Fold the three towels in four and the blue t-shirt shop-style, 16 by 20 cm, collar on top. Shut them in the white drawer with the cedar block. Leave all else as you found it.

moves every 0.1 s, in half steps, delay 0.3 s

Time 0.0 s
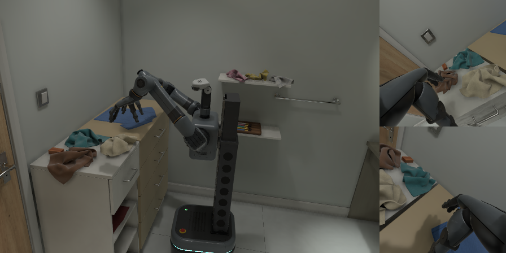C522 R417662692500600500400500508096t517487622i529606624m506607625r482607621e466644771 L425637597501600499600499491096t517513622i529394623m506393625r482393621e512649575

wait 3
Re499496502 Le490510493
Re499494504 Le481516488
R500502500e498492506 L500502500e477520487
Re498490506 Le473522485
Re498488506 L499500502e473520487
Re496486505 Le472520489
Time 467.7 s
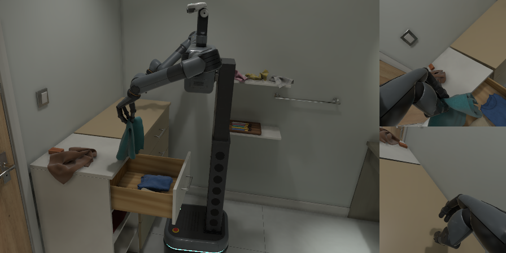C522 R418656789500600500404500474033t517522623i526572625m506572625r485572621e513559821 L430639599516599495594483471004t511471624i523453624m506448625r487452622e523555573

L535516469492494472500
L539518470490494470500t508472491
L539518470490494470500
L539520470492496470500
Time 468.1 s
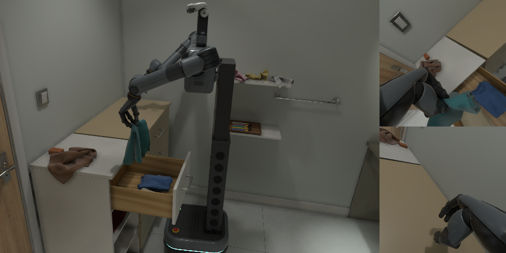C522 R418656789500600500404500474033t517522623i526572625m506572625r485572621e513559821 L437641594531595493591468475004t511471624i523453624m506449625r487452622e522554573

L539522470492496470500
L539526470493494469500
L539526470493494469500
L540524473494496471500
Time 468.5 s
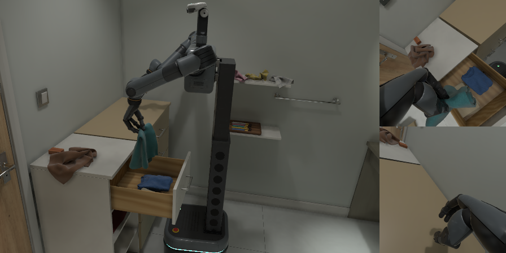C522 R418656789500600500404500474033t517522623i526572625m506572625r485572621e513559821 L447646586554584489581445481004t511471624i523454623m506449625r487452621e517552572

L543520476494498471500
L548510479494498477500e496506499
L554498481495498484500e525504501
L562486483497498489500
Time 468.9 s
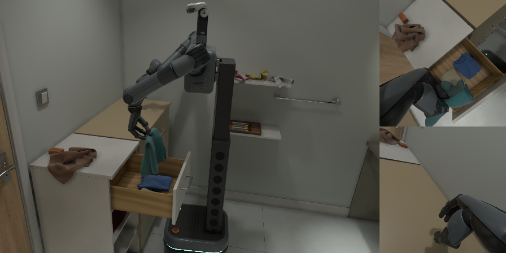C522 R418656789500600500404500474033t517522623i526572625m506572625r485572621e513559821 L457651580572569488567427487003t511472625i523454623m506449625r487452621e511552571

L566478483498500493500
L568480483499500496500
L569486486500500494500
L571496488
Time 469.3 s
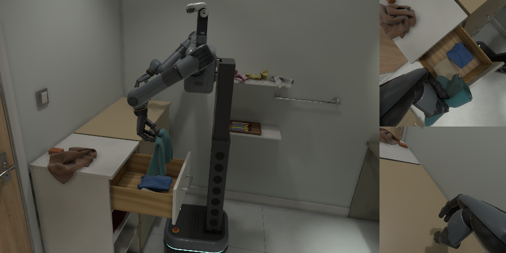C522 R418656789500600500404500474033t517522623i526572625m506572625r485572621e513559821 L469649576579560487559420490003t511472625i523454623m506450625r487452621e515552572

L571502488e548476527
L573504487e541464531
L575504488e530458532
L566506489e518460529
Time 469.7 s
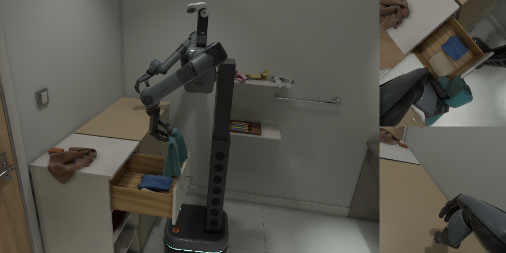C522 R418656789500600500404500474033t517522623i526572625m506572625r485572621e513559821 L483647573581558486557418490003t511472625i523454623m506450625r487452621e528549576

L555510490e507468523
L547526491e486474510
L540544493e464480493
L531562495e444492479
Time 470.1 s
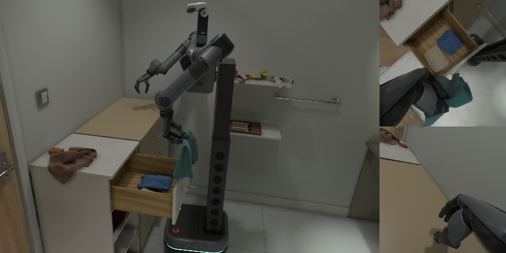C522 R418656789500600500404500474033t517522623i526572625m506572625r485572621e513559821 L499648570581558486557418490003t511472625i523454623m506450625r487452621e535541583

L522574496e430506468
L510570501
L493558504
L468550509
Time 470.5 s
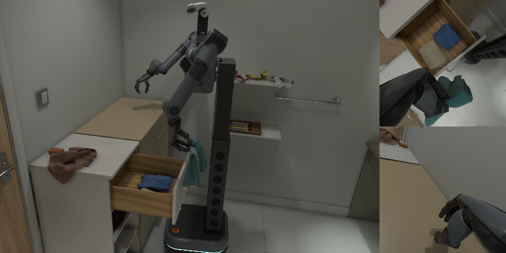C522 R418656790500600500404500474033t517522623i526572625m506572625r485572621e513559821 L508659569581557487556418490003t511472625i523454623m506450625r487452621e528537582

L450546514
L441544515
L437544514
L441542513501500504500
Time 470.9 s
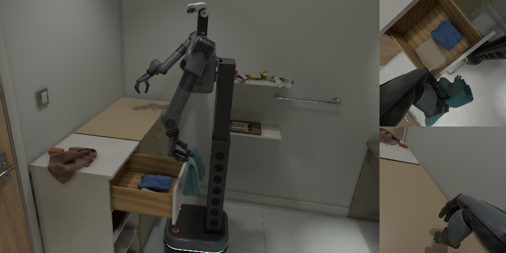C522 R418656789500600500404500474033t517522623i526572625m506572625r485572621e513559821 L505672570581557487556418490003t511472625i523454623m506450625r487452621e515544575

L446542513
L448542511500500506500
L446540511500502506500
L446540511500500506500
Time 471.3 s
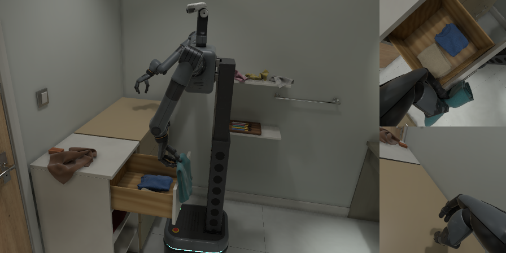C522 R418656789500600500404500474033t517522623i526572625m506572625r485572621e513559821 L492682573580558487557419490003t511472625i523454623m506450625r487452621e503553570

L446540513500500506500
L449536509500500506500
L456530507
L469522507501500504500
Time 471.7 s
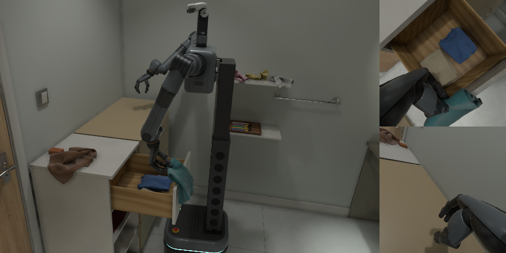C522 R418656789500600500404500474033t517522623i526572625m506572625r485572621e513559821 L482690575578561487560421489003t511471625i523454623m506449625r487452621e493562569

L479514506
L489506503
L496502501499500502500
hold
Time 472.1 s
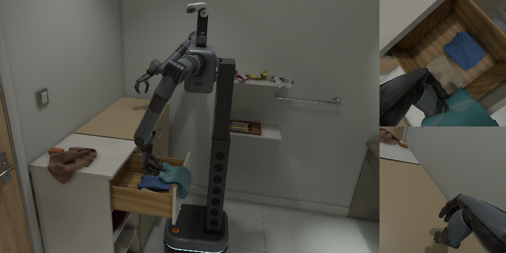C522 R418656789500600500404500474033t517522623i526572625m506572625r485572621e513559821 L472697577576564488563423489003t511471625i523454623m506449625r487452621e487569570

hold
hold
hold
hold
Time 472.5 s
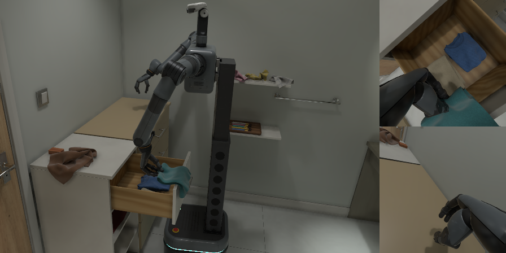C522 R418656789500600500404500474033t517522623i526572625m506572625r485572621e513559821 L470698577576564488563423489003t511471625i523454623m506449625r487452621e486570570

hold
hold
hold
L494506500499500502500e486502504
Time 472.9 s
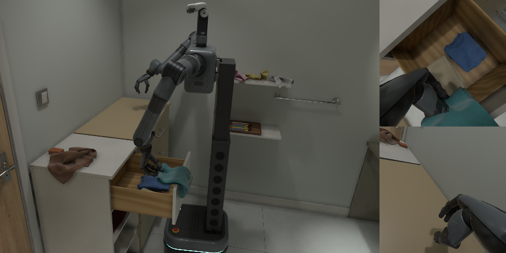C522 R418656789500600500404500474033t517522623i526572625m506572625r485572621e513559821 L471698577575564488563423489003t511471625i523454623m506449625r487452621e486569570

L487514500e482508505
L480522502501502504500
L476528503500502506500
L474534504500500508500
L472538504501500509500
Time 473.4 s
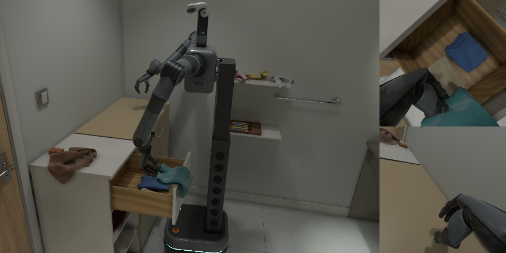C522 R418656789500600500404500474033t517522623i526572625m506572625r485572621e513559821 L469699577575565487564424489003t511471625i523454623m506449625r487452621e484570570

L474538504503500511500
L477538506502500513500
L477540506502500513500
L475540505502500515500
